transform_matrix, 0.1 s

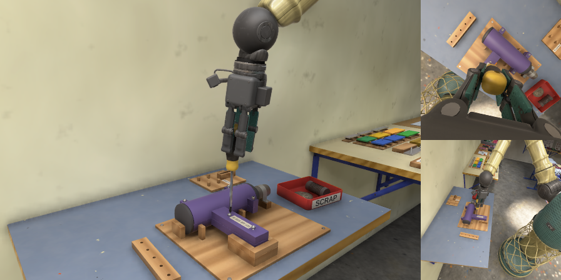R 549 -398 231, 12 -3 -99, -11 -99 1, 31. Base. Camera 344 240 411, 38 -89 -25, -92 -39 1
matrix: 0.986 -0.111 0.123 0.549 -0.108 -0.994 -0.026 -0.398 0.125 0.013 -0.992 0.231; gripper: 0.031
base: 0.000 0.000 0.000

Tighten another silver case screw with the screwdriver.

matrix: 0.982 0.168 0.084 0.556 0.169 -0.986 -0.008 -0.399 0.082 0.022 -0.996 0.250; gripper: 0.022
